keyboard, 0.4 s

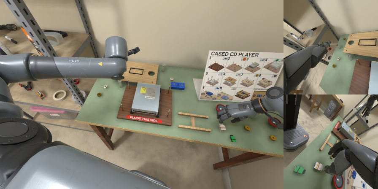R 430 585 278, 6 100 6, -98 5 18, 40, tips 17 19 123, 26 75 125, 6 75 124, -13 40 67. L -141 444 460, 0 100 -1, 66 -1 -75, 28, tips 58 -103 74, 33 -143 97, 6 -153 102, -22 -141 101. Base. Camera 1494, 0 80 60, 100 0 0

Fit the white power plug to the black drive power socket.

R> d17 f30 s16 q9 j4 L> x1
